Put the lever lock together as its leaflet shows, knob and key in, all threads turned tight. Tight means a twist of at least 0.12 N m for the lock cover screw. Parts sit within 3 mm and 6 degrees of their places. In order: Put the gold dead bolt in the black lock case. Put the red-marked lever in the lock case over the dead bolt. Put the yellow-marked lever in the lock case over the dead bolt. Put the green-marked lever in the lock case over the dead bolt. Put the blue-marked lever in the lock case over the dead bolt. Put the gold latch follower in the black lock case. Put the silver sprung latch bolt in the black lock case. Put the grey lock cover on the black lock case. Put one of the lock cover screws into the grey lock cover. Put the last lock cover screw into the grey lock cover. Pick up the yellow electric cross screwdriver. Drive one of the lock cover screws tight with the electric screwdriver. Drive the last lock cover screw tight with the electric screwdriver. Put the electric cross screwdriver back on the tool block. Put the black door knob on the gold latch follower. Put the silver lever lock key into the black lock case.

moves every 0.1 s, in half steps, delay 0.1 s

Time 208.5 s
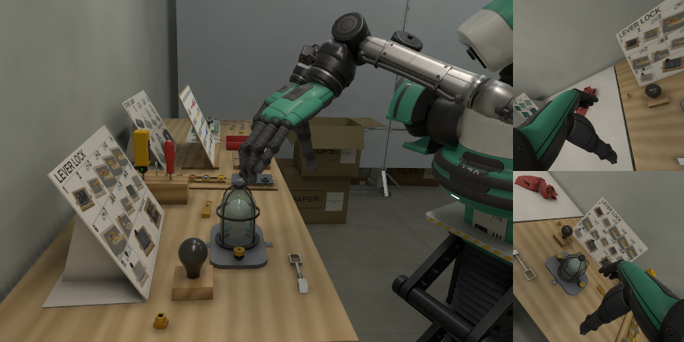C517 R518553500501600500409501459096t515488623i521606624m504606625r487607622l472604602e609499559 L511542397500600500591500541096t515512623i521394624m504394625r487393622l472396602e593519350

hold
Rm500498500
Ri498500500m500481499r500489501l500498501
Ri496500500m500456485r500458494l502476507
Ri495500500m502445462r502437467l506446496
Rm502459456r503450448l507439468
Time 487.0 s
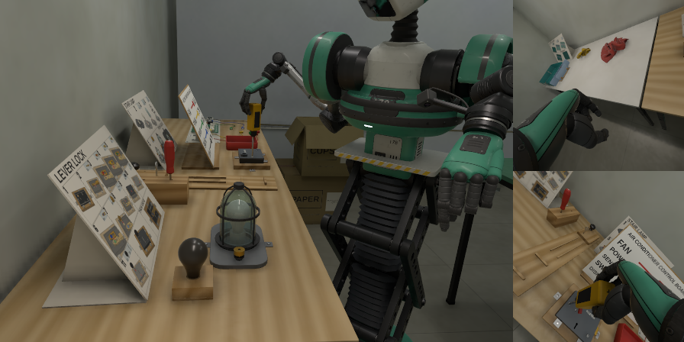C517 R499560639500600501405500469036t505520623i522568625m505573625r488565621l472567609e573557603 L578559391500600500562500579015t515474625i515432626m506457574r490460566l479461559e677522422

R501508506498500499500
R499506504498486499500
R500504503498476499500i498487497r500497499
R500502503500470500500
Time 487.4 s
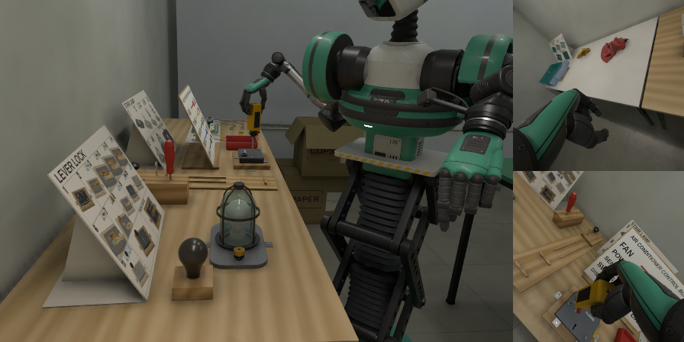C517 R499560639500600500408500460036t509520624i522569625m505573625r488564621l472567609e573556604 L578558391500600500562500579015t515474625i515432626m506457574r490460566l479461559e677522422

R499500502500470500500
R500500500501470498500i498484495m498487496
R500500500501470498500t515532489i499483495m499488497r500501501
R500500500500468500500
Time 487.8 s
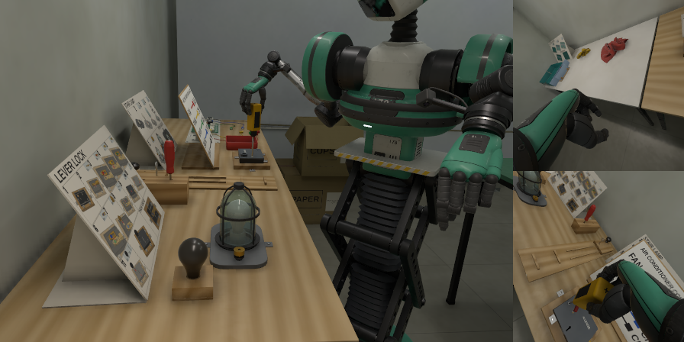C517 R499559639500600501421501439036t518520624i521571626m503572625r488561620l472567609e570552608 L577558392500600500562500579015t515474625i515432626m506457574r490460566l479461559e677522422

R500500500500476500500t510531490i499481495m500490497r499503501
R501500498500490500500t506530490m500492497
Rt503530491r500499500
hold
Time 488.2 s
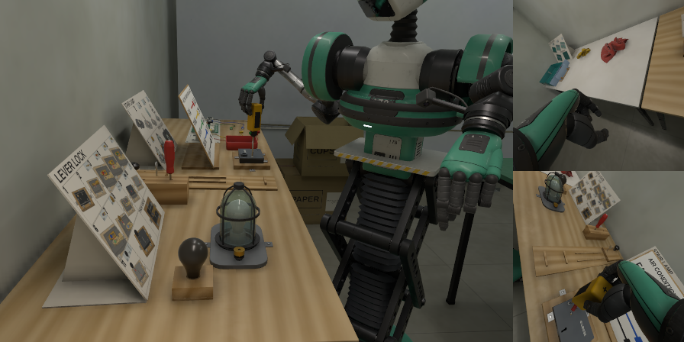C517 R499560639500600500431500427035t523521624i520572626m503570625r487564622l472567609e567550610 L577558392500600500562500579015t515474625i515432626m506457574r490460566l479461559e677522422

R500500500t502530491i500481495r501498499
R499500502500498500500t501530491r500501500
R499500502500490500500
R500500500500488500500t500530491m501493498r500499500e501486508
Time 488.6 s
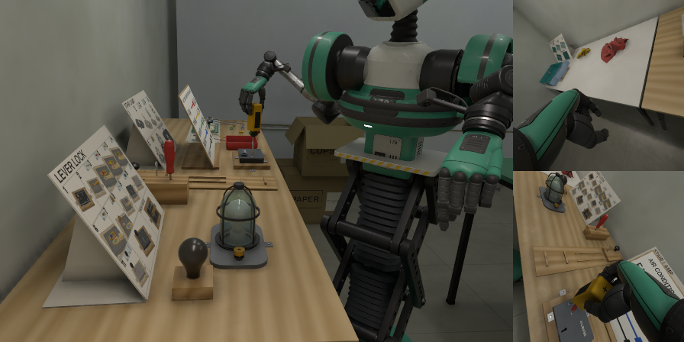C517 R499560639500600500434500425035t523521624i520572626m503570625r487563621l472567609e567549610 L577558391500600500562500579015t515474625i515432626m506457574r490460566l479461559e677522422

R500500500
Rt498529491
hold
Rt496529492r500501500
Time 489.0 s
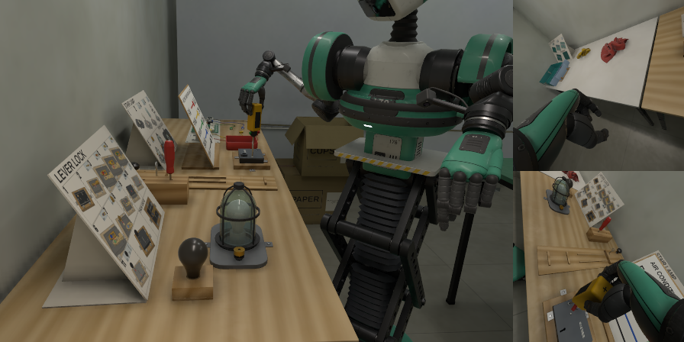C517 R499560639500600500436500423035t522521624i520572626m503570625r487563621l472567609e568548611 L577558392500600500562500579015t515474625i515432626m506457574r490460566l479461559e677522422

R500498500
R500492500e505488506
R500488500t498529491i501481495m501491497r501497499e513482507
R500486500e511480508
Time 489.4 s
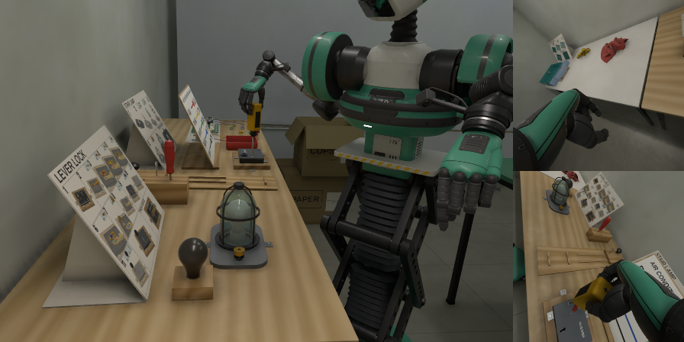C517 R499559639500600500436500423036t519520625i520572626m503571625r487564622l472567609e568547611 L577558392500600500562500579015t515474625i515432626m506457574r490460566l479461559e677522422

R500488500e508484506
hold
Rt498530491
hold
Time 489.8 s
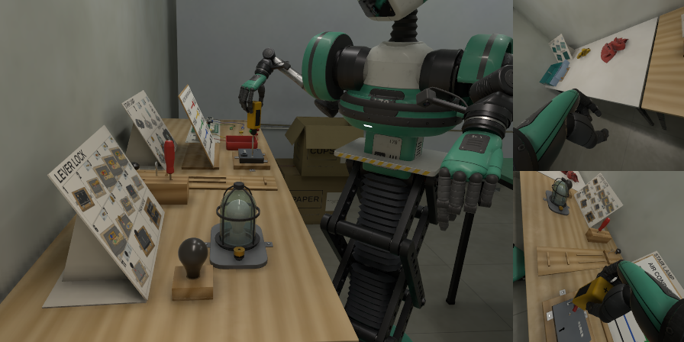C517 R499557639500600500436500423036t518520624i522572626m504571625r488564621l472567609e570544613 L577558392500600500562500579015t515474625i515432626m506457574r490460566l479461559e677522422

hold
R503484510500506500500
R505472521500514500500
R504476525501526498500
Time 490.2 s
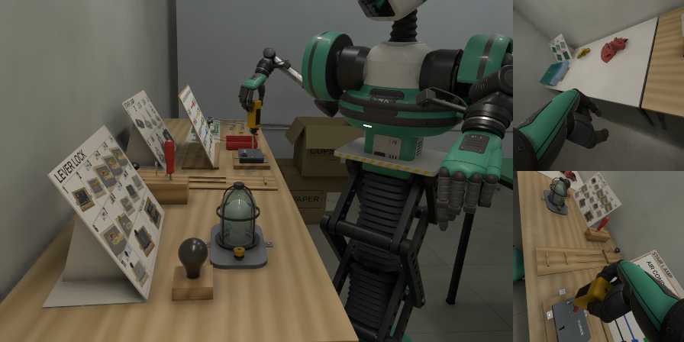C517 R499556641500600500433500425036t515521624i522572626m504572626r488564621l472567609e570544613 L577558392500600500562500579015t515474625i515432626m506457574r490460566l479461559e677522422

R503486527501534498500
R505492531501538498500
R507492535500538500500
R507492535502538501500
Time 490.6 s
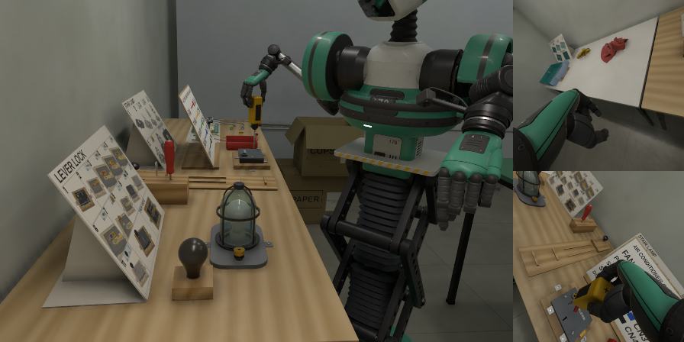C517 R500553648501600500415501447036t515521624i522571626m504572626r488564621l472567609e572542613 L577558392500600500562500579015t515474625i515432626m506457574r490460566l479461559e677522422

R504492535503538500500
R506492536501538498500e496512495
R506492536501538498500e489518495
R504492535501538498500
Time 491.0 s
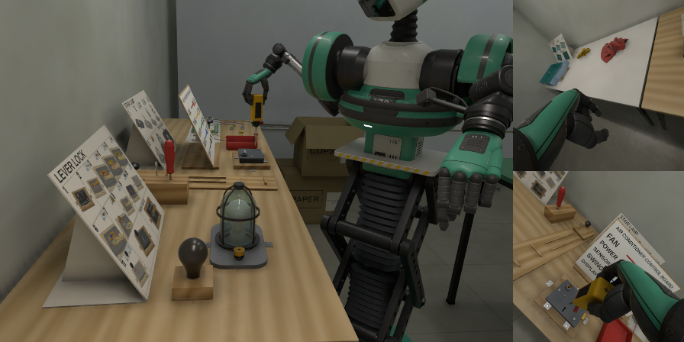C517 R501552655501600500405501470036t515521624i522571626m504572626r488564621l472567609e573543612 L577558392500600500562500579015t515474625i515432626m506457574r490460566l479461559e677522422

R504492535503538500500
R506492533503538500500e501506496
R505494531501538498500e489516495
R505496528501538498500e489516495
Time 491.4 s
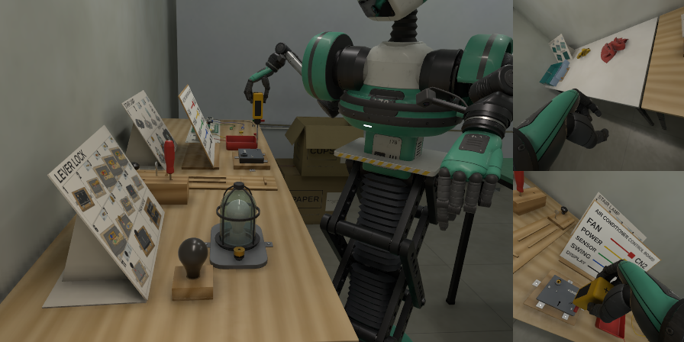C517 R502551662502600500400502498036t515521624i522571626m504572626r488564621l472567609e572544612 L577558392500600500562500579015t515474625i515432626m506457574r490460566l479461559e677522422

R503502524503534500500
R502514518503520500500t502529491m500489496
R503524512500506500500
R503518507
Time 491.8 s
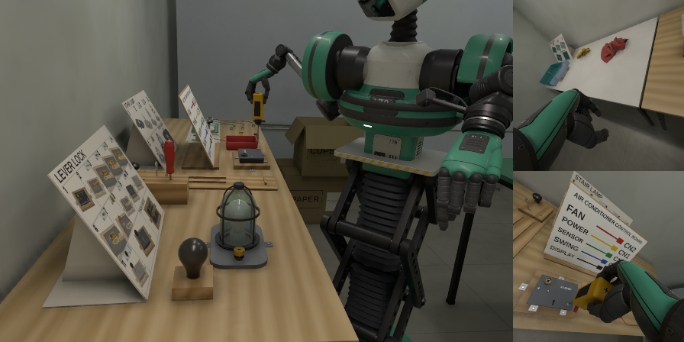C517 R502553667503600500402502518036t515521624i522571626m504572626r488564621l472567609e571547611 L577558392500600500562500579015t515474625i515432626m506457574r490460566l479461559e677522422

hold
hold
hold
R497506500
R496514502
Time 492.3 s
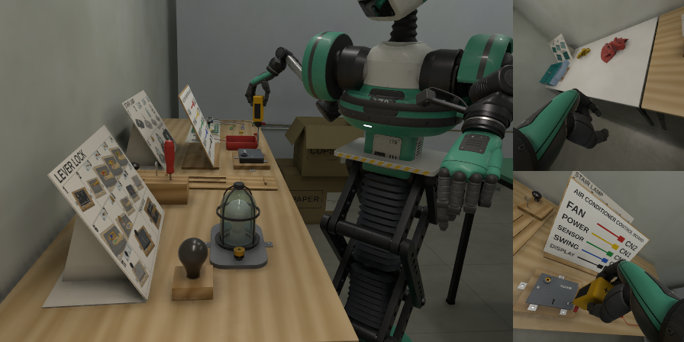C517 R502556668502600500402502517036t515520624i522571626m504572625r488563621l472567609e571548610 L577558392500600500562500579015t515474625i515432626m506457574r490460566l479461559e677522422

R496512502
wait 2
R501496498
hold
R501502498
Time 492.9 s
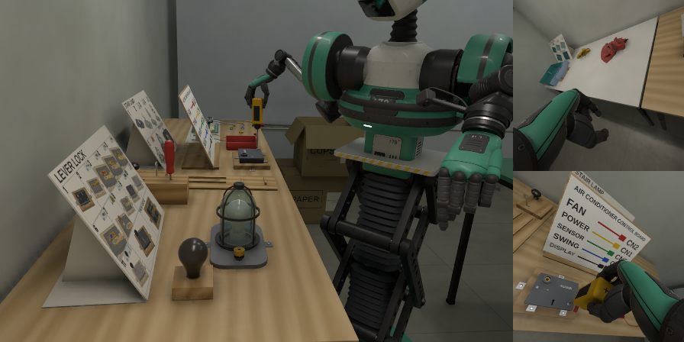C517 R502557668502600500402502517036t515520624i522571626m504572625r488563621l472567609e571549610 L577558392500600500562500579015t515474625i515432626m506457574r490460566l479461559e677522422

R501508498
R500510500
R502510501
R502512501
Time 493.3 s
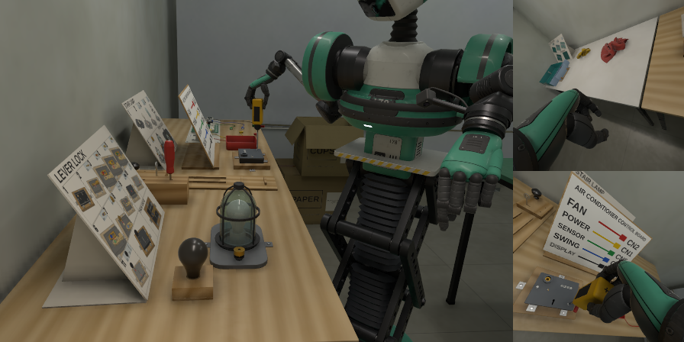C517 R502558668502600501401502517036t515520624i522571626m504572625r488563621l472567609e571549609 L577558391500600500562500579015t515474625i515432626m506457574r490460566l479461559e677522422

hold
hold
hold
hold
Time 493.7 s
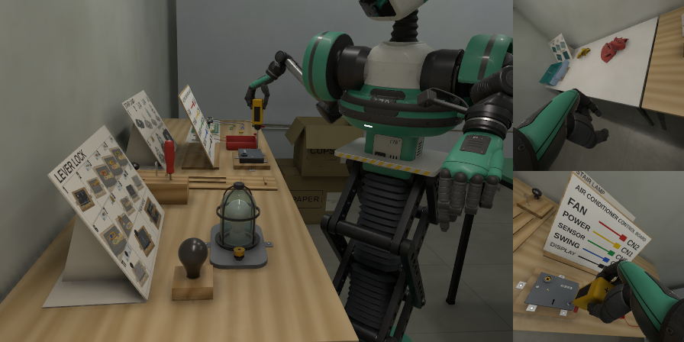C517 R502558668502600501401502517036t515520624i522571626m504571625r488563621l472567609e571549609 L578559391500600500562500579015t515474625i515432626m506457574r490460566l479461559e677522422

hold
hold
Rt504530491i498483495
hold
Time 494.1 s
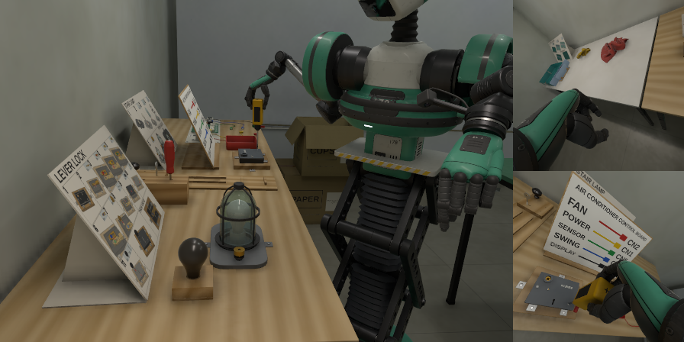C517 R502559668502600501401502517036t515520624i522571626m504571625r488563621l472567609e571549609 L578559391500600500562500579015t515474625i515432626m506457574r490460566l479461559e677522422

hold
R500510500
hold
hold
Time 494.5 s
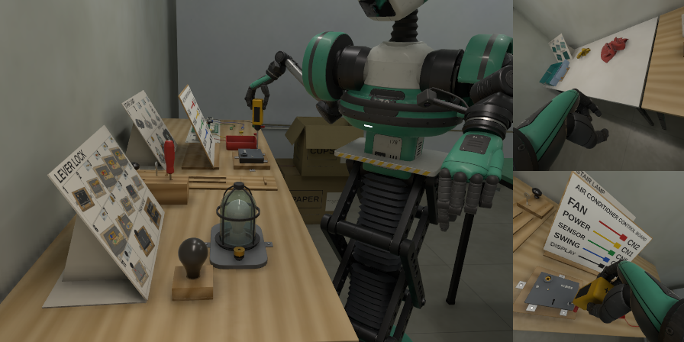C517 R502559668502600501401502517036t516520624i521571625m504571625r488563621l472567609e571550609 L578558391500600500562500579015t515474625i515432626m506457574r490460566l479461559e677522422

R500510503
hold
R500510503
hold
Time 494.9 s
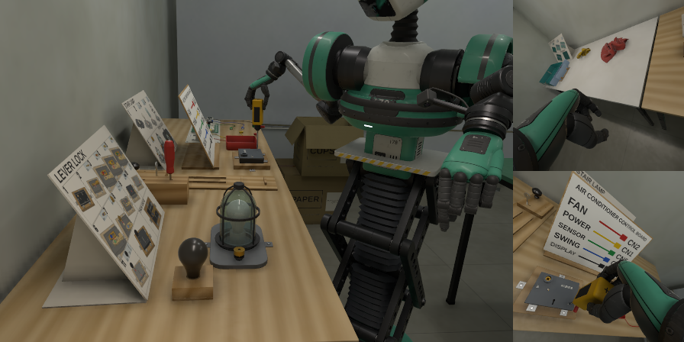C517 R502559668502600501401502517036t516520624i521571625m504571625r488563621l472567609e571550609 L578559391500600500562500579015t515474625i515432626m506457574r490460566l479461559e677522422

hold
hold
Rt502530491r500499500
R502512501
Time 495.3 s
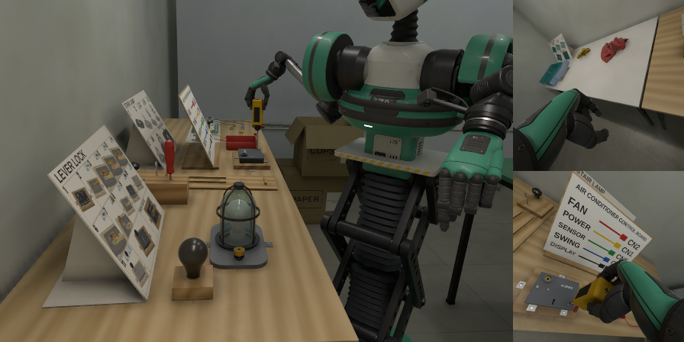C517 R502559668502600501401502517036t516520624i521571625m504571625r488563621l472567609e571550609 L578559391500600500562500579015t515474625i515432626m506457574r490460566l479461559e677522422

hold
R500510503
hold
R499510502
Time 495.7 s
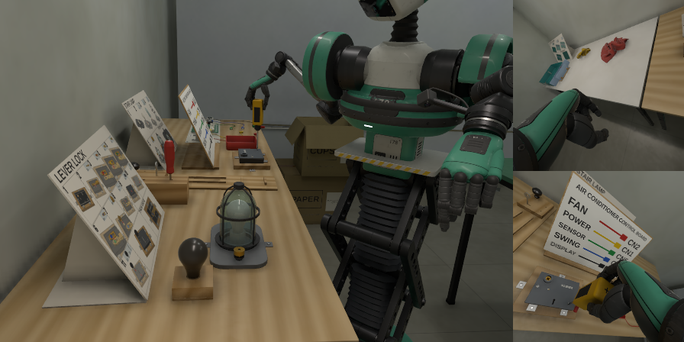C517 R502559668502600501401502517036t515520624i521571625m504571625r487563621l472567609e571550609 L578559391500600500562500579015t515474625i515432626m506457574r490460566l479461559e677522422

hold
hold
R502510501
hold
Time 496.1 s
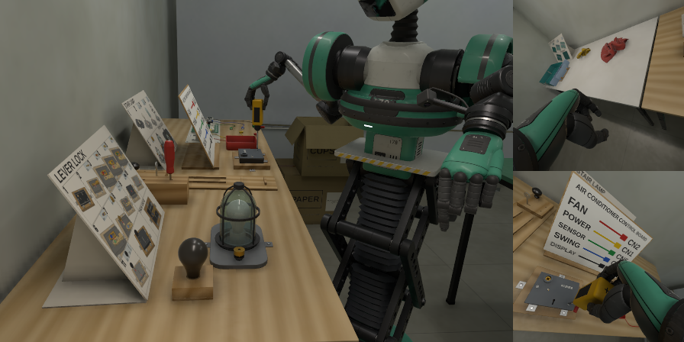C517 R502559668502600501401502517036t515520624i521571625m504571625r487563621l472567609e571550609 L578559391500600500562500579015t515474625i515432626m506457574r490460566l479461559e677522422

hold
R500512503
hold
hold
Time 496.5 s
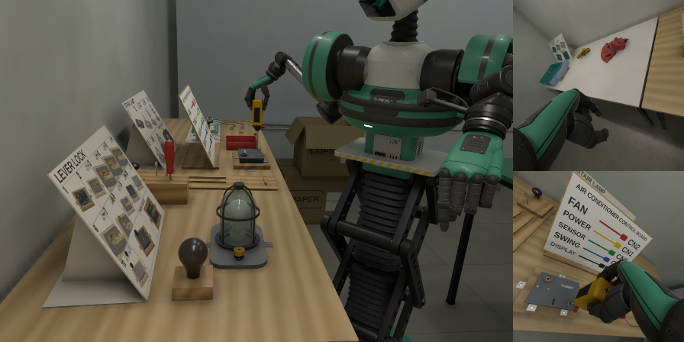C517 R502559668502600501401502517036t515520624i521571625m504571625r487563621l472567609e571550609 L578558391500600500562500579015t515474625i515432626m506457574r490460566l479461559e677522422

R499510502
hold
hold
R502510501
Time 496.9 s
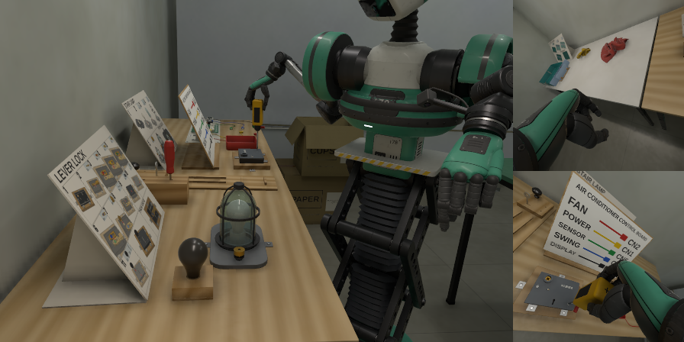C517 R502559668502600501401502517036t514520624i521571625m504572625r487563621l472567609e571550609 L578559391500600500562500579015t515474625i515432626m506457574r490460566l479461559e677522422

hold
Rt515531492i499487497m500487497r501496499
Rt522532492i499490498
Rt526533492i499492498
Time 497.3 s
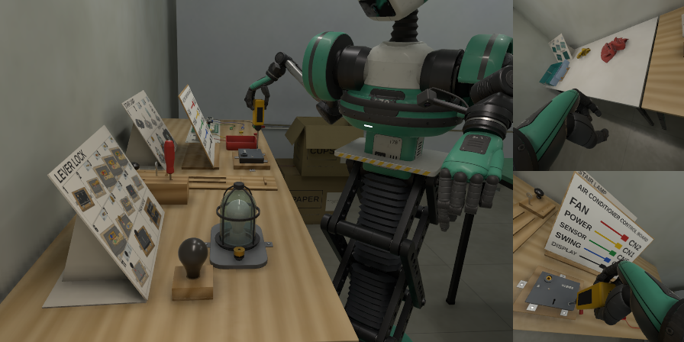C517 R502560668502600501401502515035t500519622i521565624m505573625r487565622l472567609e571550609 L578559391500600500562500579015t515474625i515432626m506457574r490460566l479461559e677522422

Rt527533491r500495498
Rt528534491
hold
R499510502500504497500
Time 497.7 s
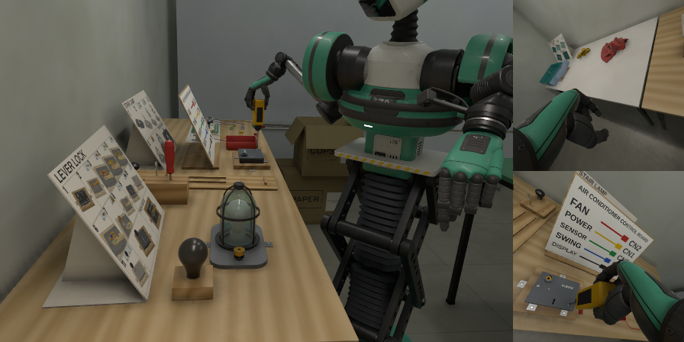C517 R502560668502600501401502514035t502519623i522566625m506573625r487563621l472567609e571550609 L578558391500600500562500579015t515474625i515432626m506457574r490460566l479461559e677522422

R499508502500494497500t527534490m498487496r500497499
R500506500498482499500
R500504500498474499500i498490497r500499500
R498502499500472500500
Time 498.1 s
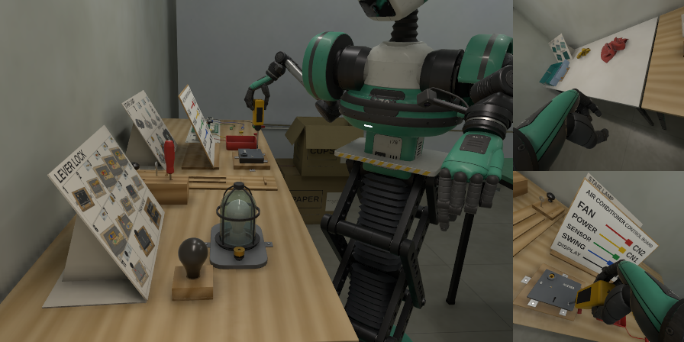C517 R502560668502600501400502503036t506519623i522568625m505573625r487562621l472567609e570548610 L578558391500600500562500579015t515474625i515432626m506457574r490460566l479461559e677522422

R498502499500472500500t522533490i498487497r500501500
R500500497500472500500
R500500497498470499500
R500502497500470500500t516531490i499483496m499488497r501499500
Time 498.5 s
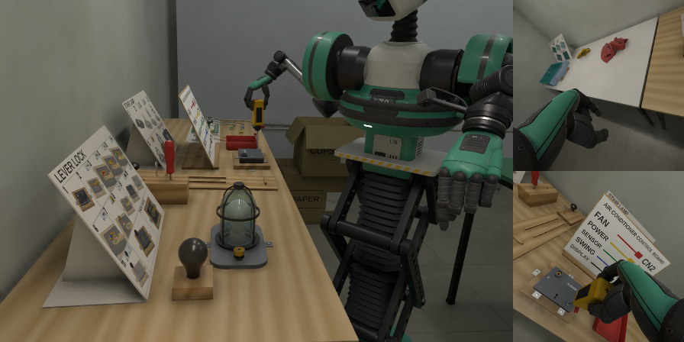C517 R502559668502600502402502479037t516520624i521571626m504572625r487563621l472567609e568545613 L577558392500600500562500579015t515474625i515432626m506457574r490460566l479461559e677522422

R500502497500470500500
R501500498500472500500t510530491i499482495m500490497r501498500
R501500498500484500500t506530491m500491497r500501500
R500500500500496500500t503529491i500480494r500502501
